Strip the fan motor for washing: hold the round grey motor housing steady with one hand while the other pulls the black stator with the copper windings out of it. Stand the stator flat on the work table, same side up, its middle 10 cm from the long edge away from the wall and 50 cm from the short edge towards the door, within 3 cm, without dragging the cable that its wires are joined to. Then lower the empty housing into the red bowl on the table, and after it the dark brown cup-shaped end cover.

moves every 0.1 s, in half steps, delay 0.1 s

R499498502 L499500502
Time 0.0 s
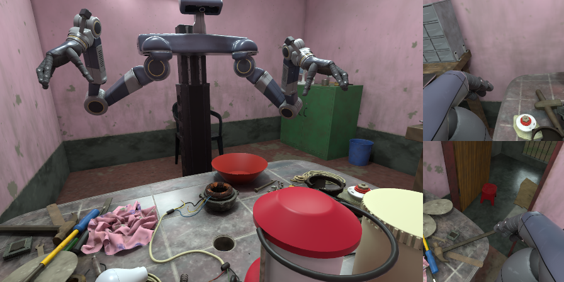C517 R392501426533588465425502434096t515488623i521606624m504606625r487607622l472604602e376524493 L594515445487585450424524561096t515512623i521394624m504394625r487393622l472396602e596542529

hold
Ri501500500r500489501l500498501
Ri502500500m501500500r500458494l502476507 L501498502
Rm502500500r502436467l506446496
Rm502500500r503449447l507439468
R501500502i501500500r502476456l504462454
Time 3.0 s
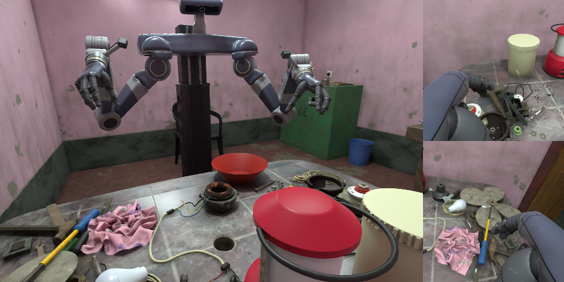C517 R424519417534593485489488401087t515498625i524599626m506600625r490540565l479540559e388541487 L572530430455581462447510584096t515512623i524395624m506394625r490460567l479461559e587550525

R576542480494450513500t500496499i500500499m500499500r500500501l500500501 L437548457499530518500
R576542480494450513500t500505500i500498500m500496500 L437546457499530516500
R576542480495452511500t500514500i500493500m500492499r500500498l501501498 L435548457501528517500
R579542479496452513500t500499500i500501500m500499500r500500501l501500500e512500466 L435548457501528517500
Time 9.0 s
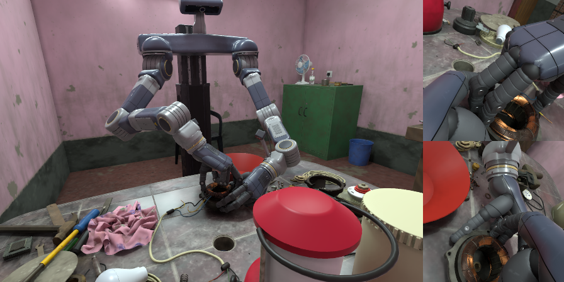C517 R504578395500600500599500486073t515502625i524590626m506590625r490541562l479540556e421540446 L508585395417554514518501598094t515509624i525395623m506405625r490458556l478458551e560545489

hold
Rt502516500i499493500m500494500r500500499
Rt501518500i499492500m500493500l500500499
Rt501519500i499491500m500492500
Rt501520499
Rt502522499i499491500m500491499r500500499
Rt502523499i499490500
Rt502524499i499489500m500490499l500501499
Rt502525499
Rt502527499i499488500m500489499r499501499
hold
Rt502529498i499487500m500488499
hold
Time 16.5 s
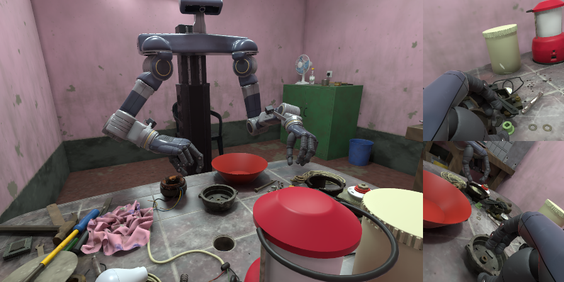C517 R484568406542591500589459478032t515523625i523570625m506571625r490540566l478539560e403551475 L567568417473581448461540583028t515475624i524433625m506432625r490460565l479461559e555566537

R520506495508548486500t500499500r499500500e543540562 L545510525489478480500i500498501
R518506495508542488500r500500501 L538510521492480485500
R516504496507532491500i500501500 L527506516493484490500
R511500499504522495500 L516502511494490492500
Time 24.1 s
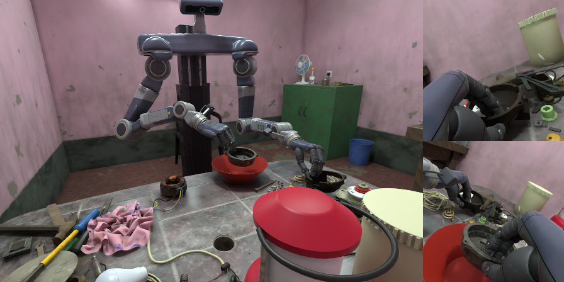C517 R516568444543590490561463430001t516539624i524554625m507555625r490543555l478541551e407557492 L579579417501578437452556568005t515465624i523445625m507446625r490457556l478458551e544567541

R498548499e482482468 L488438507
R499536502e485486479 L476446510
R499526504e491490487 L473458513
R498520501e493492490 L478470510
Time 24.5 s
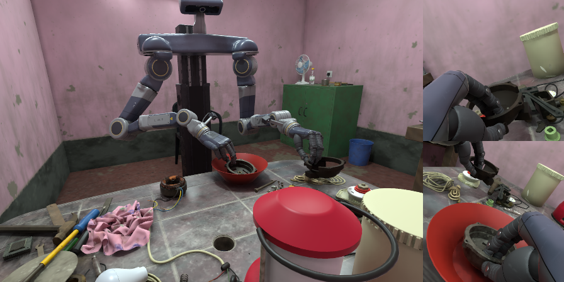C517 R516579444539592494562469428001t516539624i523555626m507554625r490543555l478541551e404554485 L577567418501578437452556568005t515465624i523445625m507446625r490457556l478458551e546567540

R499514502t501512495i499493497m499495497 L486484506
Rt500501500i500500499m500499500 L493494502
R499502502t500499500i500502501m500502501
Rt500499500i500504501m500504501
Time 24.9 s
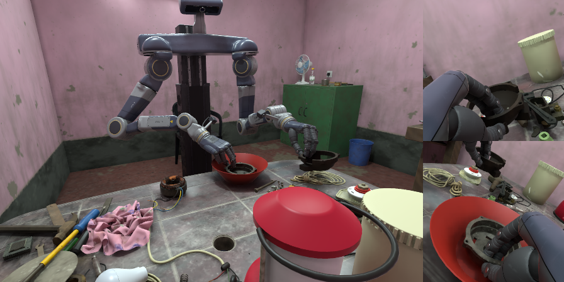C517 R516582444540592493561468428002t515537624i523554625m506554624r490543555l478541551e403553484 L574563420501578437452555568005t514465624i523445625m507446625r490457556l478458551e545567541

Rt500498499i500505500m500505500
Rt500496500i500506500m500506500r500499502l500499501
Rt500496500i500505500r500498504l500499503
Rr500498507l501498506
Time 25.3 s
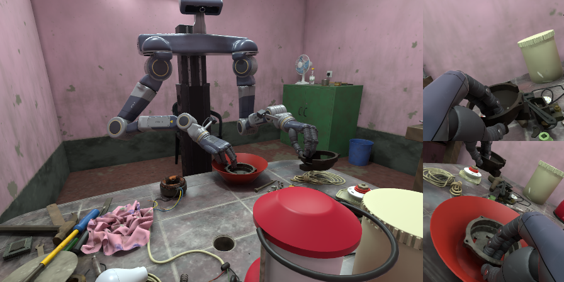C517 R516582444540592493561468428010t515535624i523559626m506559625r490543556l478541551e403553484 L574563419501578437452556568005t514465624i523445625m507446625r490457556l478458551e545567541

Rt500498500r500500505
R499498502r500500502
Rt499498500i501500499r500500502l500500503
Rr500500502l500500502
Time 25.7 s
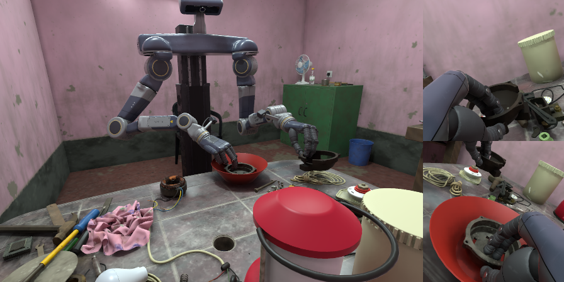C517 R516582444540592493561468428015t515532624i523562626m506562625r490542562l479539557e403553484 L574563419501578437452556568005t514465624i523445625m507446625r490457556l478458551e545567541

Ri501500500r500500502
R499494502r500500502l500500501 L495496505500502500500
R499480502 L487496511500504500500
R499460502t500500501r500499501 L472496519501510502500
R499442502t500501500r500499501 L456496529503514505500
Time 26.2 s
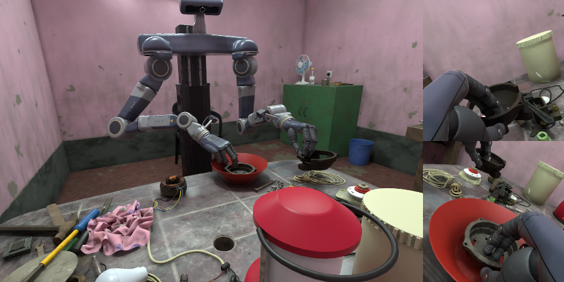C517 R516580444540592493561468428016t515531624i524562626m506562625r490541565l478539559e403553484 L572563420500578437453555569005t514465624i523445625m507446625r490457556l478458551e544567541

R492428498501500498500t500499500i500502500m500502500 L441494539504520507500
R478420490498504493500 L426494548507524510500
R455424477494512484500t500493500i500507500m500507500 L414492552507528510500
R423436457489520472500e409432536 L409492555509530513500e441488525
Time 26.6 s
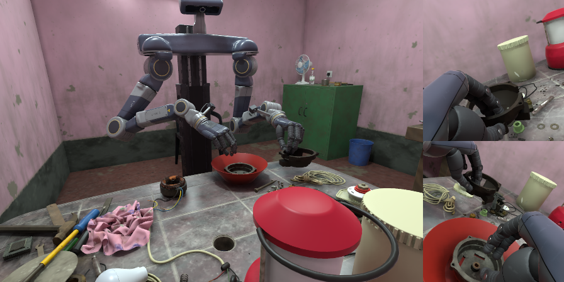C517 R514566443542591492560466427018t515530624i524563626m506563625r490540566l478539559e403553481 L560562428487580441460550577005t514465624i523445625m507446625r490457556l478458551e534567546

R411450454488522468500t501494500i500506500m500506500e394410549 L417492551507528512500t503479491i498509496m498510494e450486521
R428464467491516473500t500493500i500507500m500508500e424426553 L435494540506522508500e466490515
R447474474493512479500e456454552 L452498530504518507500
R454478472495512482500e468458541 L461498526504516507500
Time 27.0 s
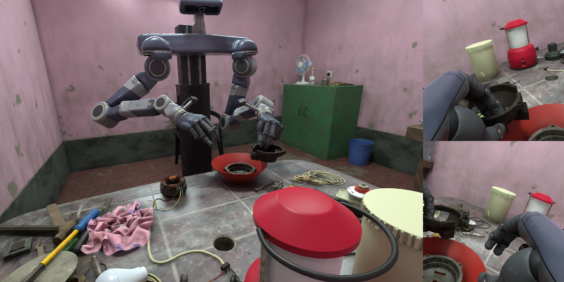C517 R498554434557579480541451423033t515523624i524571626m506571625r490540566l478539559e385538490 L541561439470581450472543586005t515465623i523444625m506446624r490457556l478458551e523564551

R453478474495514482500t500496500i500504500m500503500e465444519 L461498526505514505500
R457478477494512484500t500495500i500504500m500504500e463438504 L460496524505514505500t503479492i499511496m500509496
R460480480494510484500e470440498 L462496523503514505500
R464480481494510484500t501496500i500503500m500503500e476446497 L467496522503512505500
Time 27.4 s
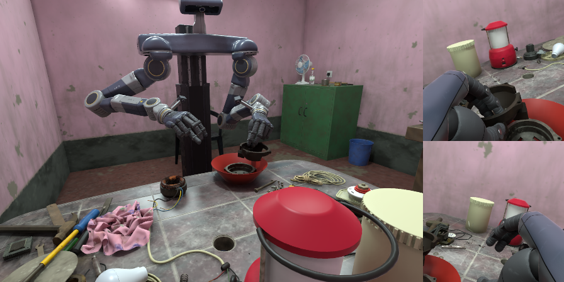C517 R488549428565570471527443422045t514517624i524577626m506577625r490540566l478539559e377526495 L532561444461581456480539590005t515465623i523444625m506446624r490457556l478458551e519562553

R469482485496508486500m500502500e484456499 L471498521503510505500
R476484489497506489500e490468499 L479498517501508504500t502479492i498509497m498510495
R487490494498504493500e496484499 L489498509
Re499494498
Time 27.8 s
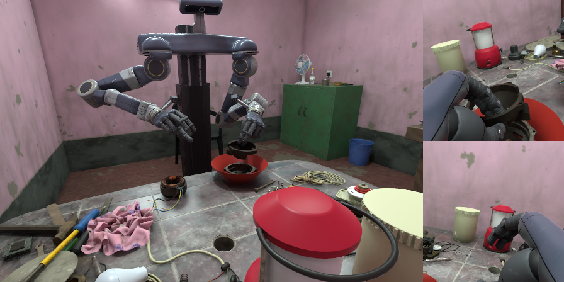C517 R481545423569563465517439423051t515514624i524579626m506580625r490540566l478539559e373516495 L526561448455580461486537592005t515465623i524445625m507446625r490457556l478458551e517561556

L501498502
hold
hold
hold
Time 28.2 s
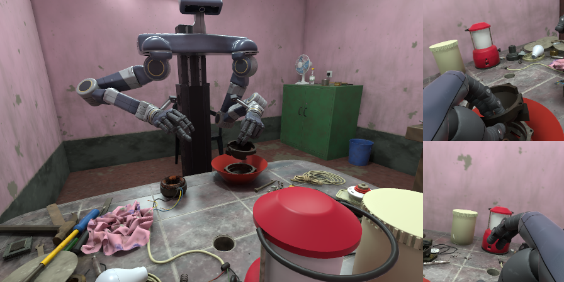C517 R481545423570562464515438423052t515513624i524580626m507580625r490540566l478539559e372515495 L525561448455580461486537592005t515465623i524445625m506446625r490457556l478458551e516561556

hold
R503498503
hold
R501498502 Li497510496
hold
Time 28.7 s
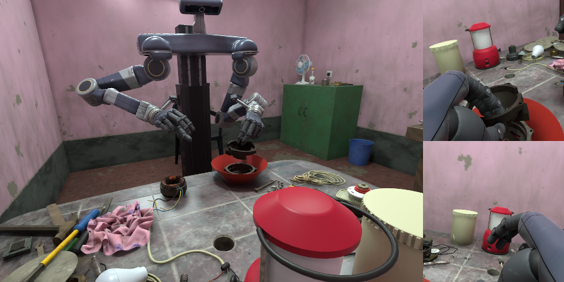C517 R481545423570562464515438423052t515513624i524580626m507580625r490540566l478539559e372515494 L525560448455580461486537592005t515465623i524445625m506446625r490457556l478458551e516561556

hold
L499504502
L498514501
L498530499502500501500
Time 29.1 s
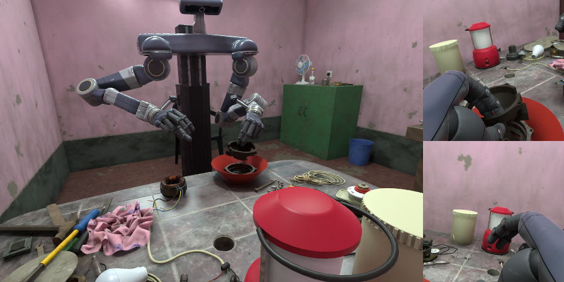C517 R481545423570562464515438423052t515513624i524580626m507580625r490540566l478539559e372515494 L525561448455580461486537592005t515465623i523444625m506446625r490457556l478458551e516561556

L500544500
L501544502
L501536502
L501526502e501498511
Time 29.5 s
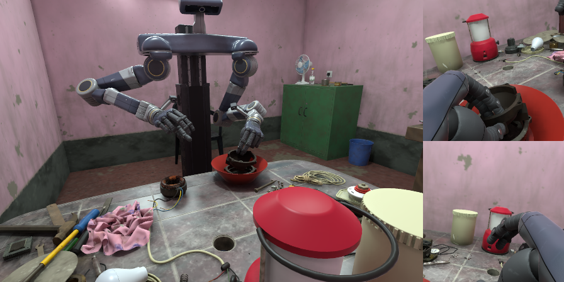C517 R481545423570562464515438423052t515513624i524580626m507580625r490540566l478539559e372515494 L525570448455581462486536592005t515465623i523444625m506446625r490457556l478458551e514559558

L499518502t502480493m500508496e507500512
L499512502t501490497i499505498m500504498e506500508
Lt500501500i500499500m499500500e503500505
L501500502t500501500i500498500m499498500
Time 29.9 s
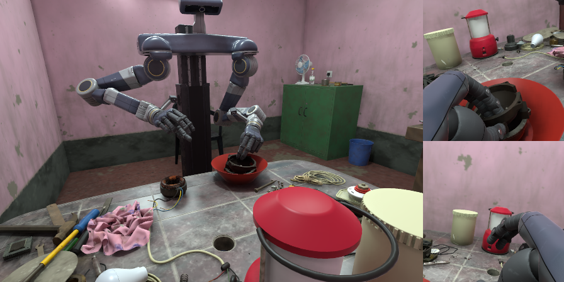C517 R481545423570562464515438423052t515513624i524580626m507580625r490540566l478539559e372515494 L525574448455581462486536592005t515465624i523444625m506446625r490457556l478458551e515559560

Lt500502500i500497500m500497500
Lt500503500i500496500m500496500
Lt500505500i500493500m500492500r500501502l500501502
Lt500505500m500493500r500501504l500501503
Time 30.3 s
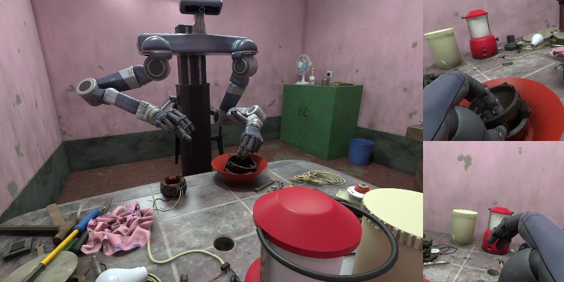C517 R481545423570562464515438423052t515513624i524580626m507580625r490540566l478539559e372515494 L525574448455581462486536592013t515469624i523440625m506442625r490457556l478458551e515559560

Lt500501500i501496500m501495500r500503505l501502506
Li501499500r500501506l500501504
Ll500500503
Lr500499503l500500502
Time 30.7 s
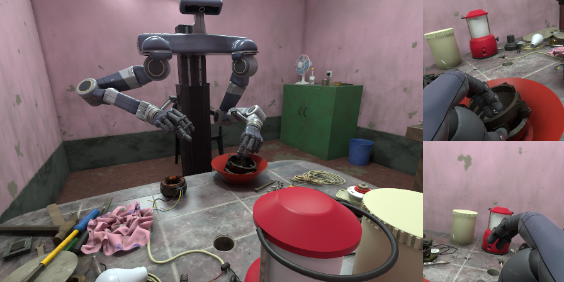C517 R481545423570562464515438423052t515513624i524580626m507580625r490540566l478539559e372515494 L525574448455581462486536592021t515471624i524435625m506436625r490460562l478460556e515559560

Lr500500502
Lr500500502
Ll501500501
Lr500500501
L501492502
L501480504m500499500l500501501
L503464505
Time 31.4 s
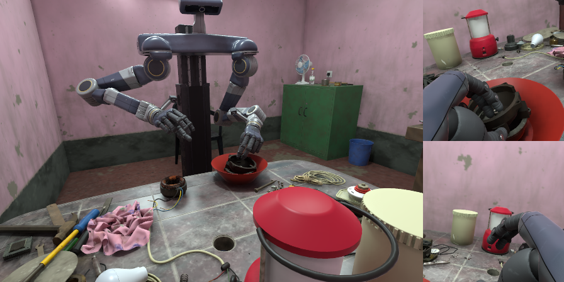C517 R481545423570562464515438423052t515513624i524580626m507580625r490540566l478539559e372515494 L525574448455581462486536592021t515471624i524435625m506436625r490459566l479460559e515559560

L506448508498498501500t500501500i500499500m500498500
L527442514494494500500t500504500i500496500m500496500
L557444520487486501500t500502500i500498500m500499500
L581448523481482501500t500507500i500493500m500493500e487494502
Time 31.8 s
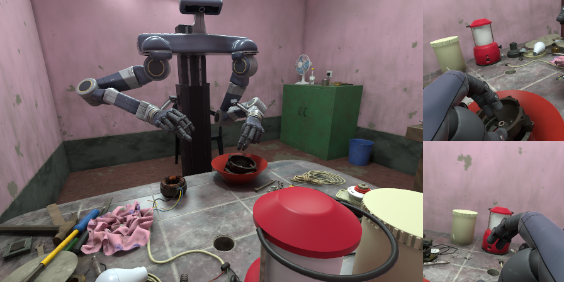C517 R481545423570562464515438423052t515513624i524580626m507580625r490540566l478539559e372515494 L527564449456580459484538591023t515472624i524434625m506434625r490460566l478461559e516560559

L594450527477478502500t500502500i500498500m500498500e493496504
L596454527477478502500t500509500i500491500m500491500e502500507
L592458526479478500500t500503500i500497500m500497500e506502502
L581462523482482499500t500508500i500492500m500492500
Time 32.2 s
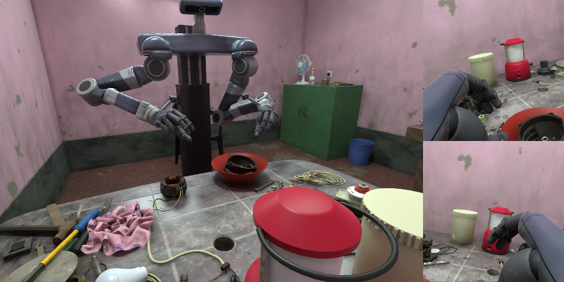C517 R481545423570562464515438423052t515513624i524580626m507580625r490540566l478539559e372515494 L546553454463571441470551581034t515477624i524429625m506428625r490460566l478461559e514559560

L567470519484484499500t500501500i500499500m500499500
L550478514487488501500t500506500i500495500m500495500
L535486510491492502500
L519492505496496501500
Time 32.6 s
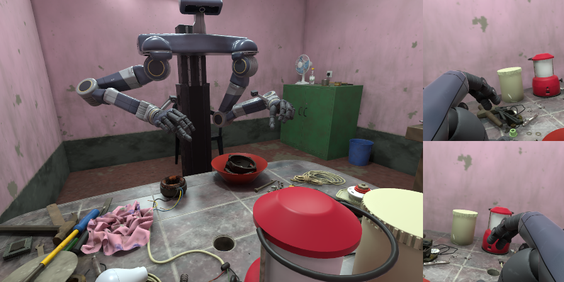C517 R481545423570562464515438423052t515513624i524580626m507580625r490540566l478539559e372515494 L561545458471564429461560570045t514483624i524423625m507423625r490460566l478461559e514560558

hold
hold
hold
hold
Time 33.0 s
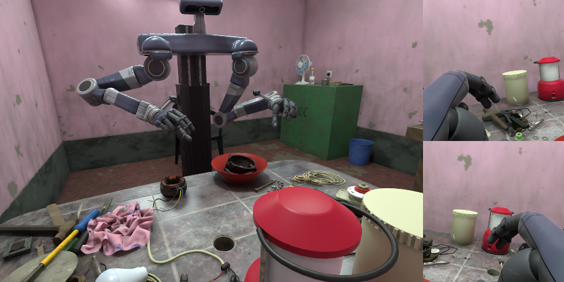C517 R481545423570562464515438423052t515513624i524580626m507580625r490540566l478539559e372515494 L564544458472562427460562568052t514487624i524420625m507420625r490460566l478461559e514560557

hold
hold
hold
hold
